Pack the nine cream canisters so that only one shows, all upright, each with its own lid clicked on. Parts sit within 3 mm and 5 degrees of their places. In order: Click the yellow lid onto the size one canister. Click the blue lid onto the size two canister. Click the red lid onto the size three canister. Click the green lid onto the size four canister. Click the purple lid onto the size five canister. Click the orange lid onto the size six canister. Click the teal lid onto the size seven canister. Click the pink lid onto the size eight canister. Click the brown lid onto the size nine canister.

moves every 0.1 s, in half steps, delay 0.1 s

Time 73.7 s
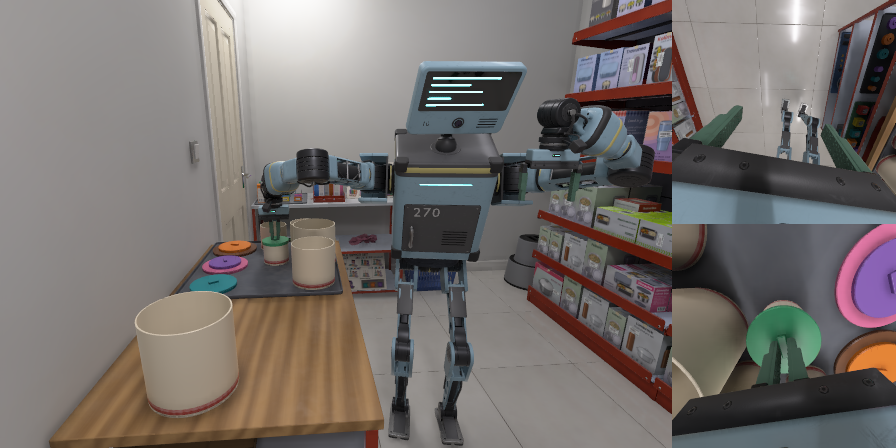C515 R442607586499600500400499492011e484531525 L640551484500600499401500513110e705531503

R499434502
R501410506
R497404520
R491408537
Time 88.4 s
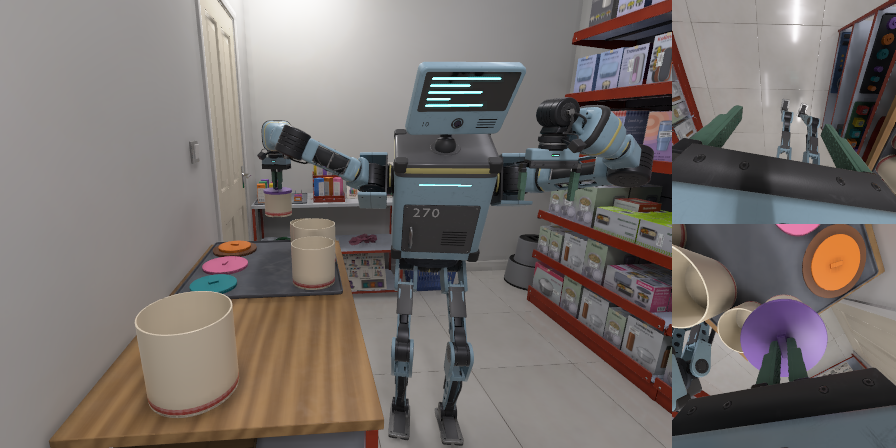C515 R443564627499600500406500535011e467515555 L639550484500600499401500513110e704531502

R599504477500532500500
R590516480501532498500
R575522485499532497500
R551526489498526499500
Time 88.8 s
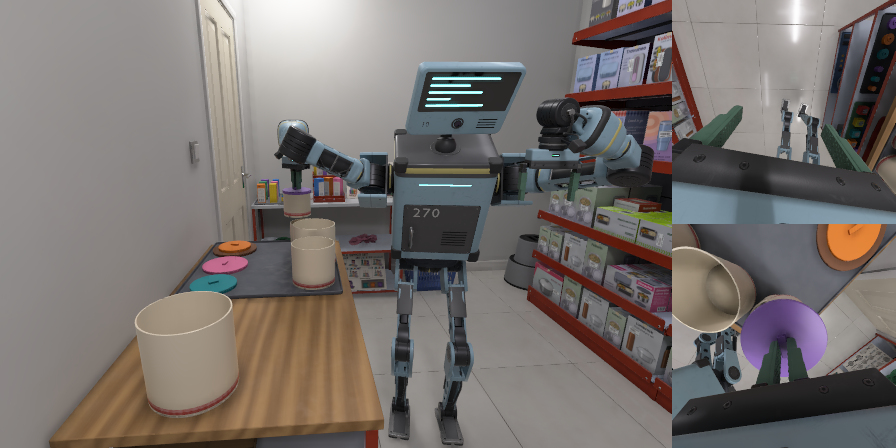C515 R463565623500600500417499556011e471516546 L639550484500600499401500513110e704531502

R529524495500518500500
R513514498
R504504500
hold
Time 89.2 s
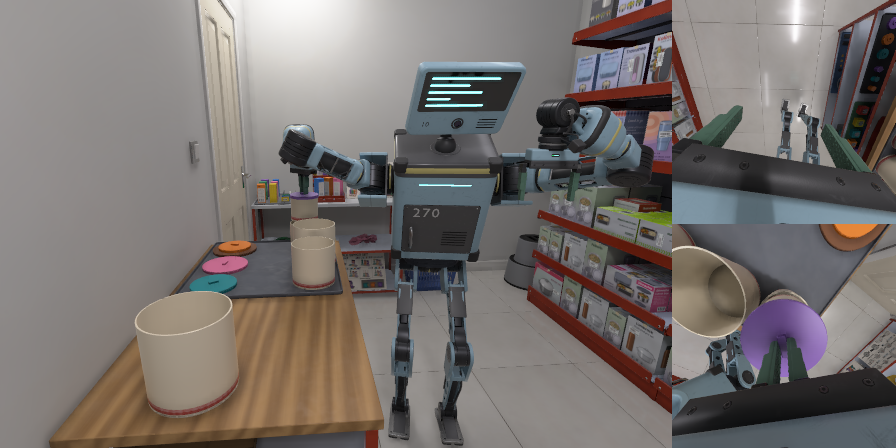C515 R468570621500600500424500565011e471518544 L639550484500600499401500513110e705531502

hold
hold
R500506500
R499518502
R501532503500502500500
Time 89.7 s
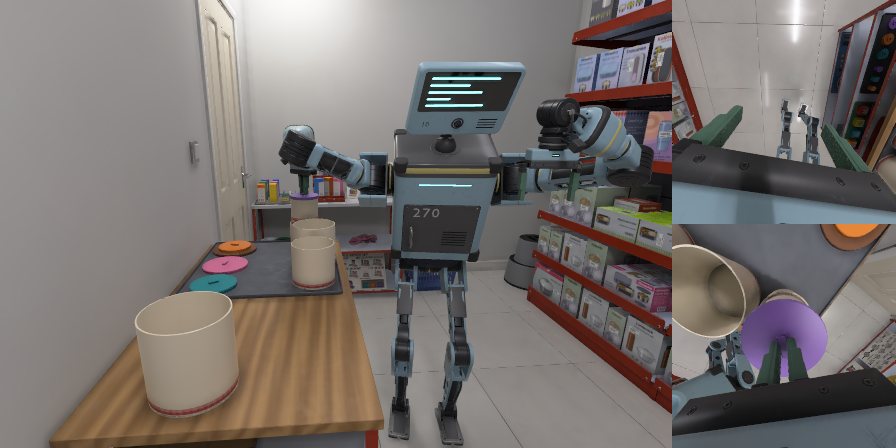C515 R468571622500600500424500565011e471519544 L639550484500600499401500513110e705531502

R501546503
R500562500
R500570500
R500566500
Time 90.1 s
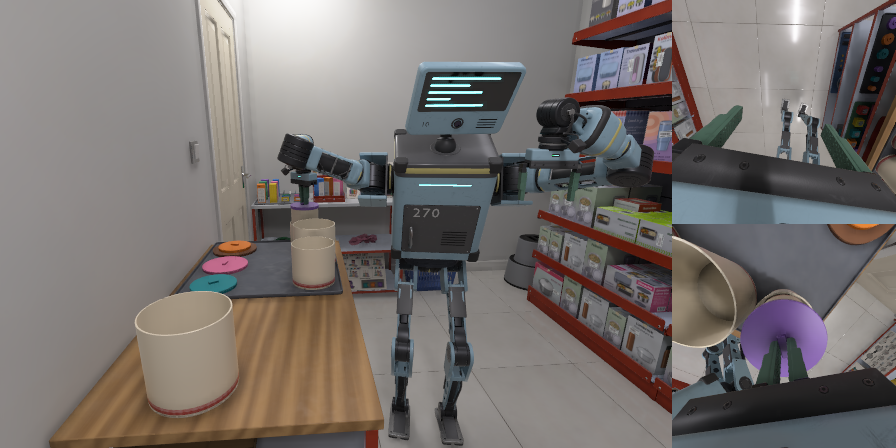C515 R468581622500600500425500566011e470521545 L639550484500600499401500513110e705531502

R500556500
R502540501
R502526501
R501512498
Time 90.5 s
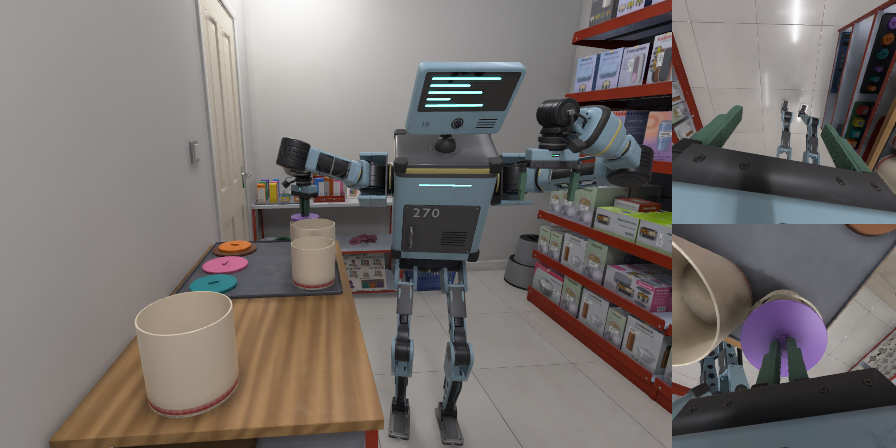C515 R468594622500600500425500566011e468524546 L639550484500600499401500513110e705531502

hold
hold
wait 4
R498500499
R497506501
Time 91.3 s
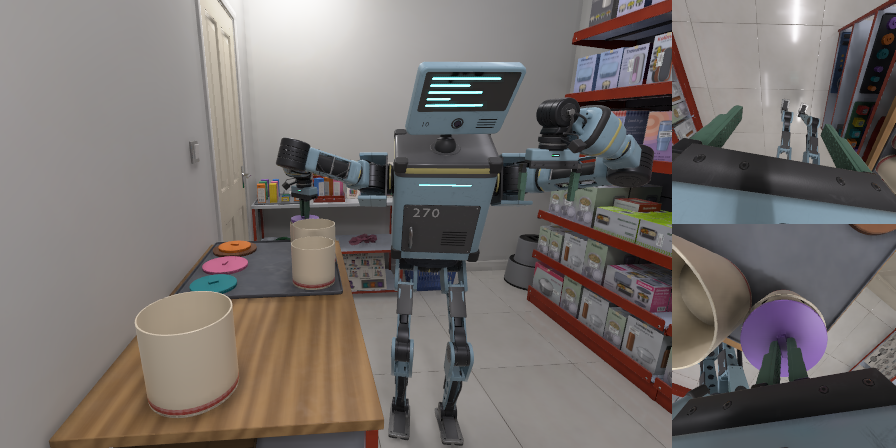C515 R469595622500600500425500566011e467524546 L639550484500600499401500513110e705531502

R499518502
R500528500e496498507
R501528498
R500522500
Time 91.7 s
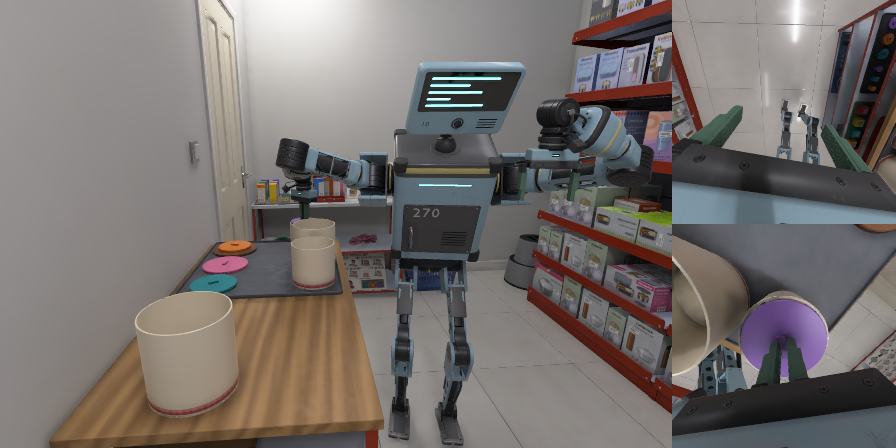C515 R468599622500600500425500566011e467524547 L639550484500600499401500513110e705531502

R502512501
hold
hold
hold
hold
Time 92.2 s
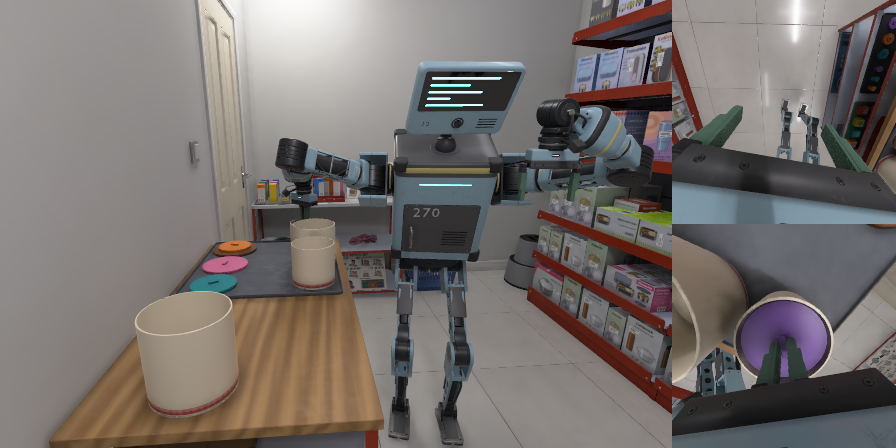C515 R468602622500600500425500566011e466524548 L639550484500600499401500513110e705531503

R500502500500500500516
hold
hold
hold
hold
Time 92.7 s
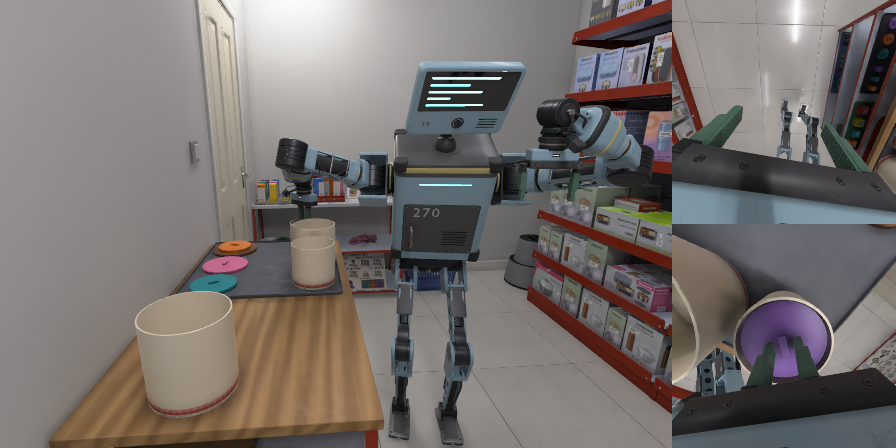C515 R468602622500600500425500566027e466524548 L639550484500600499401500513110e705531503

hold
R500482500
R498462499500502500500
R487454499500512500500
R471456498500526500500
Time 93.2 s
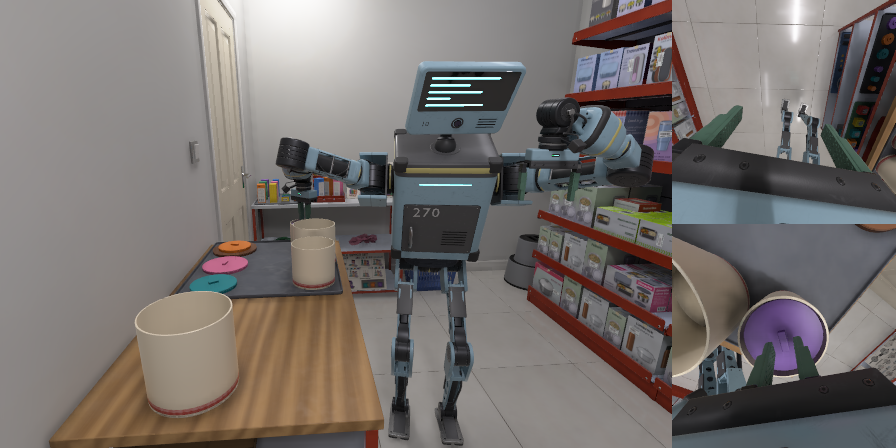C515 R468597622500600500426500567027e467524547 L639550484500600499401500513110e705531503

R444472499500532500500
R423492499500534500500
R411508499500534500500
R408516497499534502500
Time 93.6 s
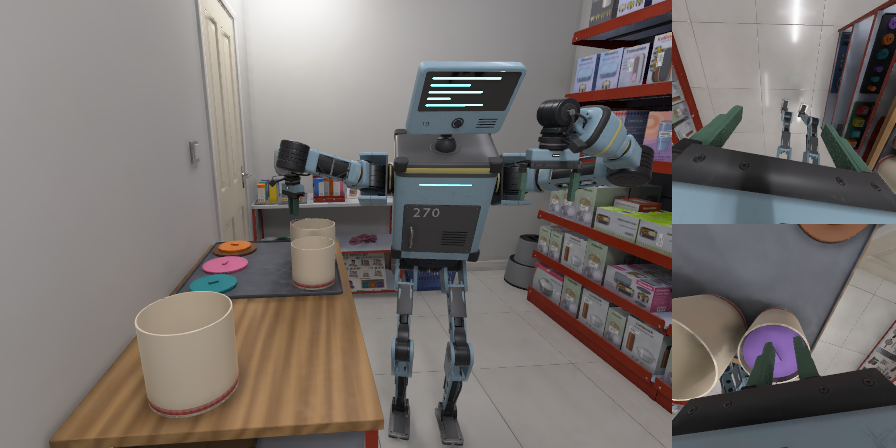C515 R455592622501600500444500583027e467525546 L639550484500600499401500513110e705531503

R408520497501532503500
R409522498501532503500
R409524498501534503500
R409524498499534502500
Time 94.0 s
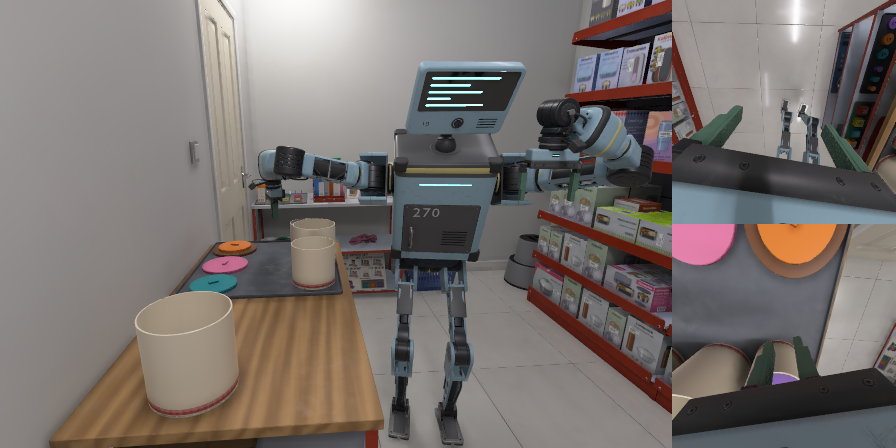C515 R435597621500600500466500594027e464530549 L639550484500600499401500513110e705531503

R409524498499534502500
R409524498501534503500
R408524500501532503500
R411526499501532503500
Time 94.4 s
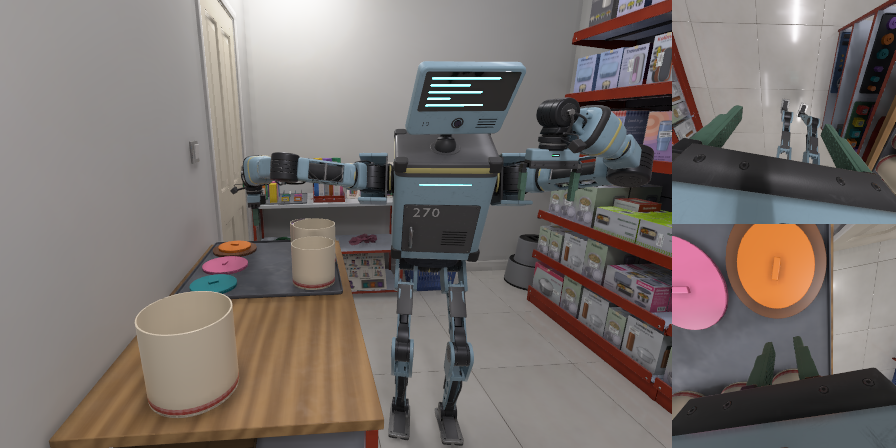C515 R415602620501600500491500600027e459535556 L639550484500600499401500513110e705531503

R414532498501534503500
R420536500501534503500
R436540500499532502500
R452542501499532502500
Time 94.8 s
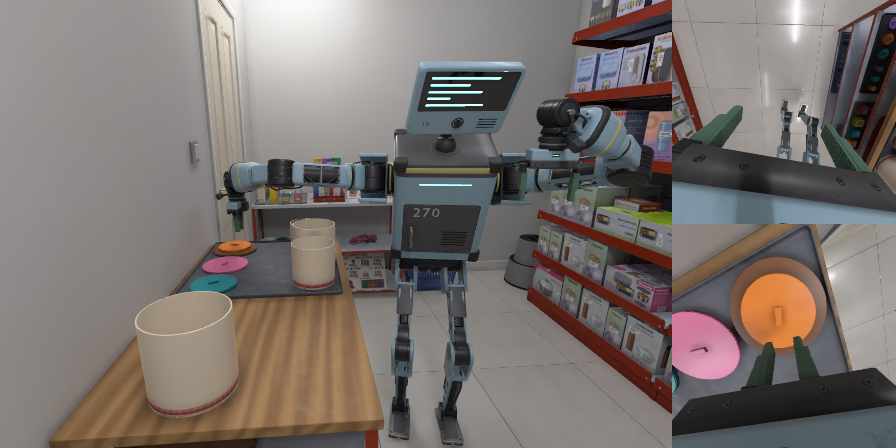C515 R397609620501600500516500599027e454541567 L639550484500600499401500513110e705531503

R473536502501526503500
R490528501501518503500
R497516501499510502500
hold
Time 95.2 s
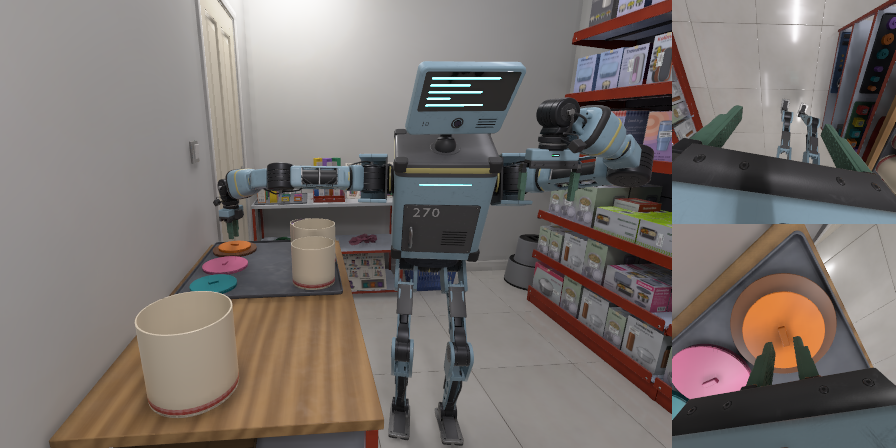C515 R392616620500600500532500595027e452545574 L639550484500600499401500513110e705531503

hold
hold
hold
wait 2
R501514498500494500500
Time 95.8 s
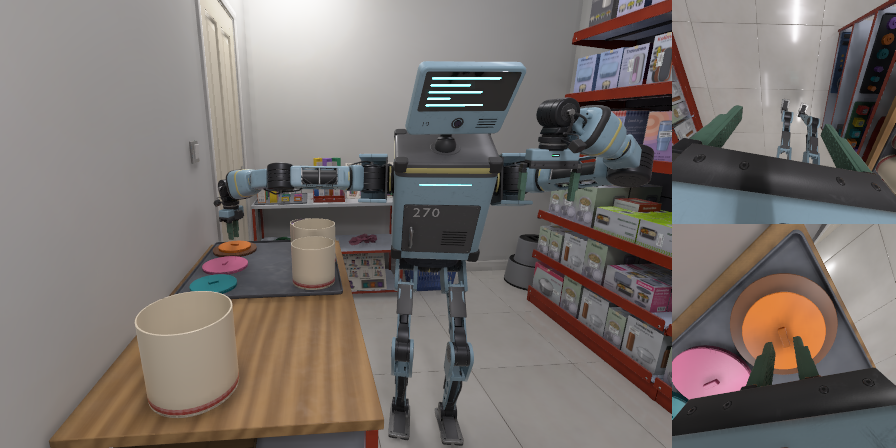C515 R392616620500600500533500594027e452546574 L639550484500600499401500513110e705531503

R501528498500490500500
R500536500
R500534500500498500500
R500520500
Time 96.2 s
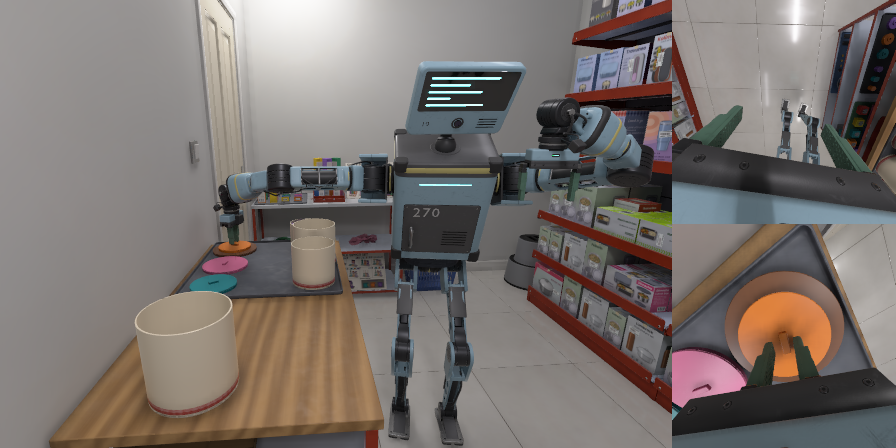C515 R392622620500600500529500596027e452547575 L639550484500600499401500513110e705531503

R500506500
hold
R500500500
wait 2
R500500500500500500473
hold
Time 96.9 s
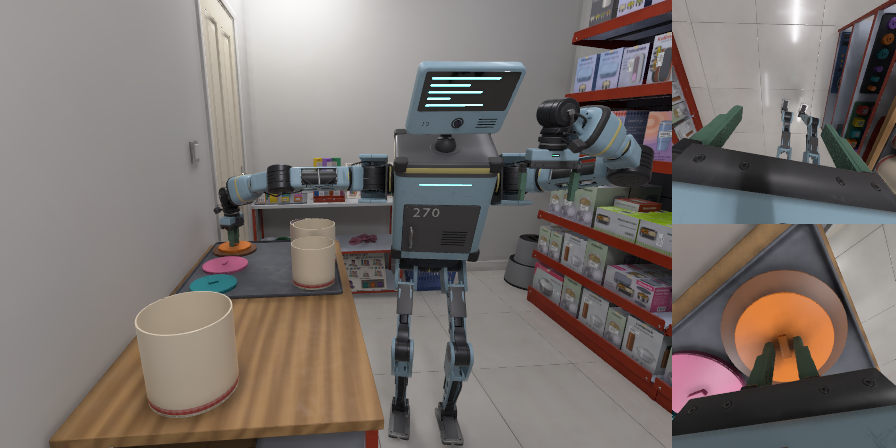C515 R392624620500600500529500596026e452548576 L639550484500600499401500513110e705531503

hold
hold
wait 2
R500478500500492500500
R506452499500484500500
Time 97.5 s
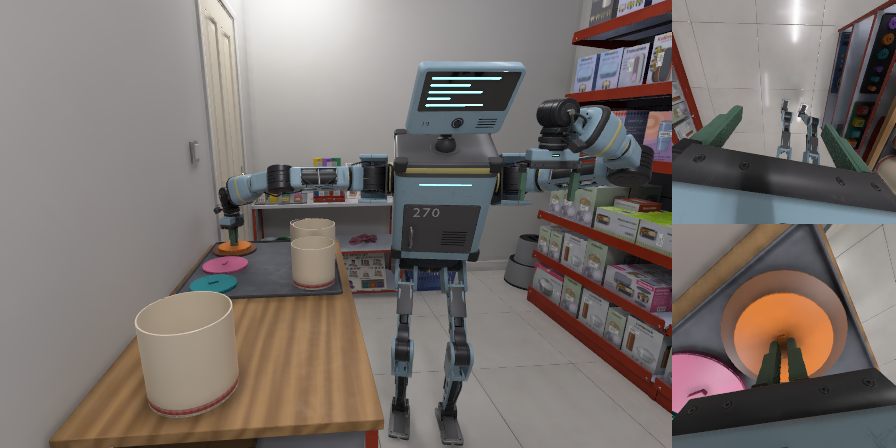C515 R392624620500600500529500596011e452548576 L639550484500600499401500513110e705531503

R527432498501476498500
R550424498501470498500
R573430500500468500500
R588442498500466500500
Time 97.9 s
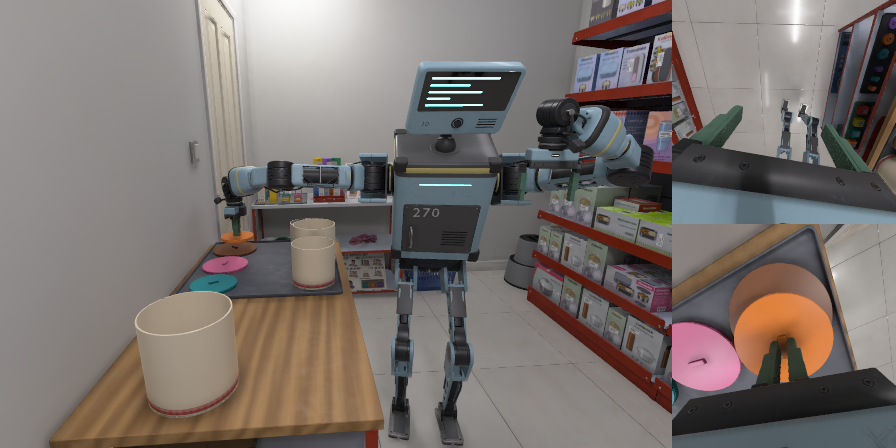C515 R398611620500600500512500599011e454542568 L639550484500600499401500513110e705531503

R597450499499466497500e529456442
R600452498500466496500
R599454500500466496500
R599454500501466498500
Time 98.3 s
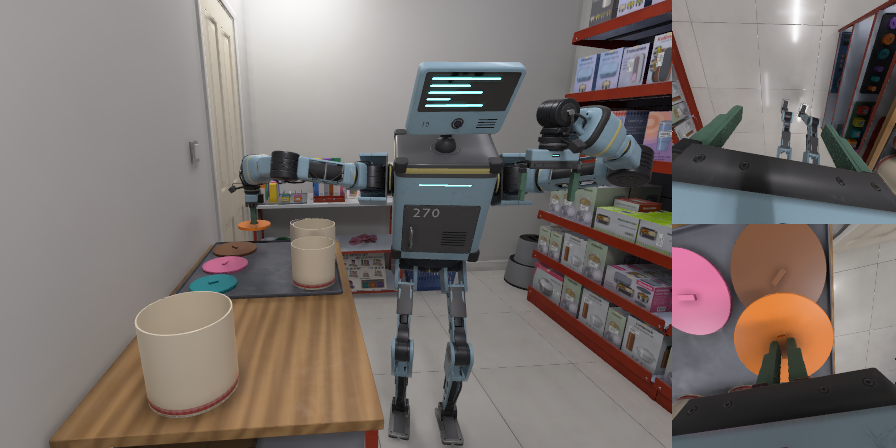C515 R418599619499600500486500599011e460533555 L639550484500600499401500513110e704531502

R600454498499468497500
R600454498499468497500
R600454498499466497500
R600458498499466497500
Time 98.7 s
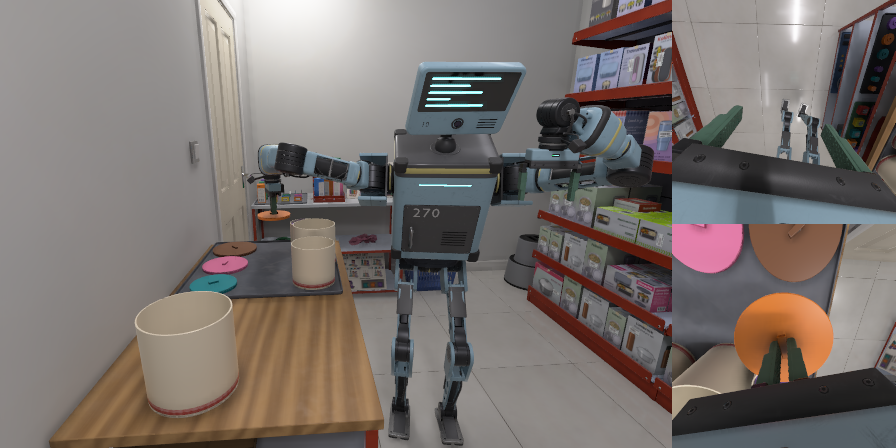C515 R439589619499600500462500593011e466527547 L639550484500600499401500513110e704531502

R594470500502466497500
R584490501502466497500
R558524501499466497500
R529552502499468497500
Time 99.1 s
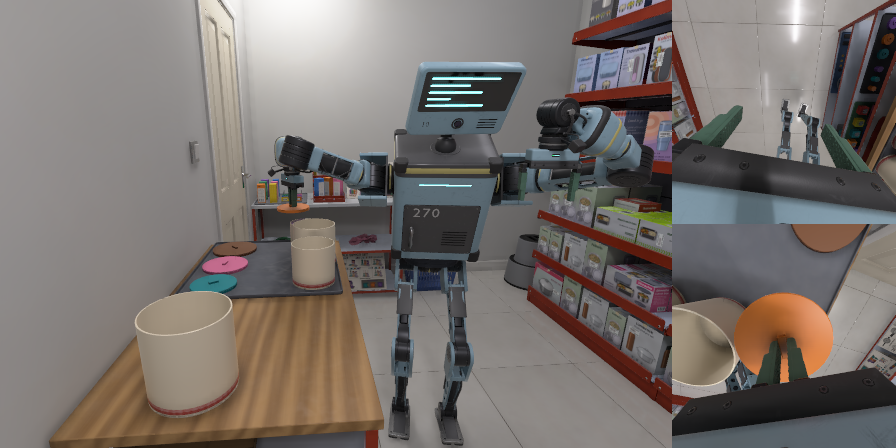C515 R459582619499600500440499580011e471522543 L639550484500600499401500513110e704531502

R511554502501474498500
R504540500501480498500
R503520499
R500506500
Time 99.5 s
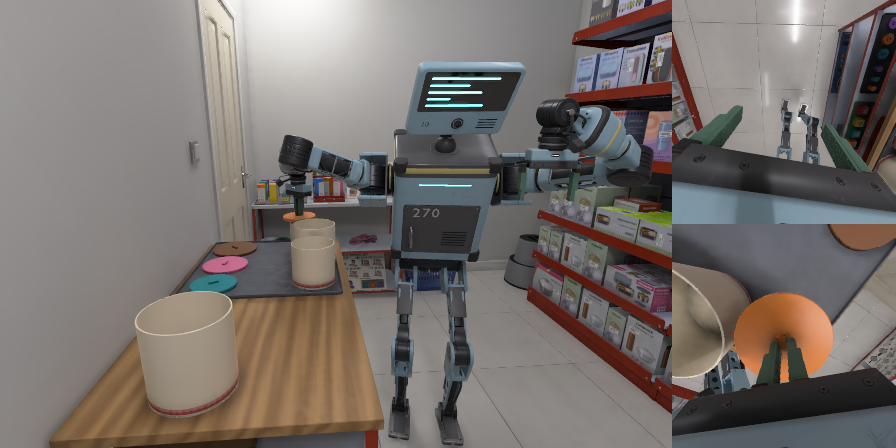C515 R463592619500600500425500566011e470522544 L639550484500600499401500513110e704531502

hold
hold
hold
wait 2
R514504508
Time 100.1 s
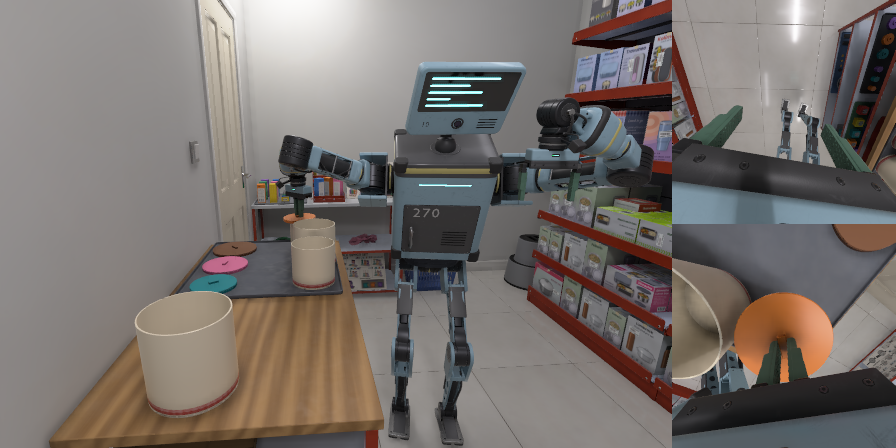C515 R463593619500600500425500566011e470522544 L639550484500600499401500513110e705531502

R527508514499500502500
R527510514e492490516
R518508509501500503500
R510508504
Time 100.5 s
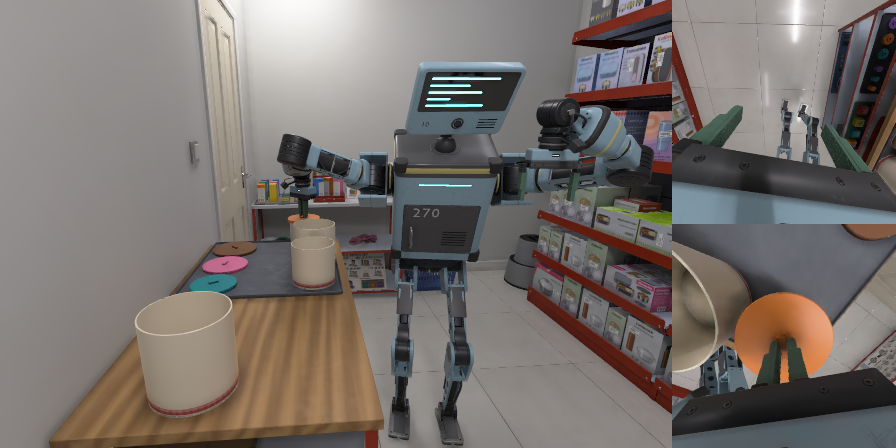C515 R467595621499600499425500566011e468521546 L639550484500600499401500513110e705531502

R503508502500500500500
R500508500
R500508500
R500508500
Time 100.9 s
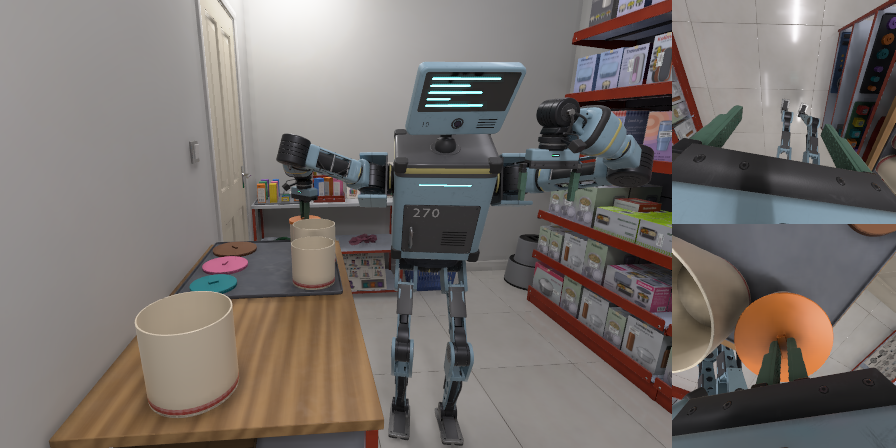C515 R468597622499600499425499566011e468521547 L639550484500600499401500513110e705531502

R500506500
R500504500
hold
hold
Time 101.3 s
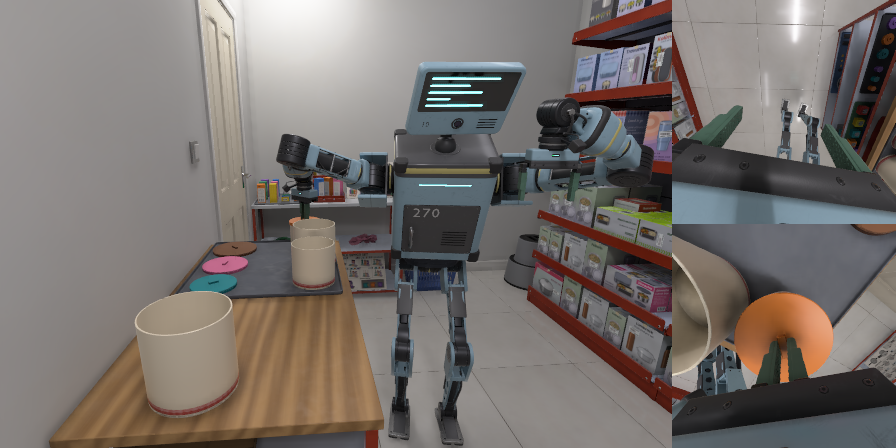C515 R468598622499600500425499566011e468521548 L639550484500600499401500513110e705531502

hold
R500508500
R500514500
R500514500
R499516502502500497500
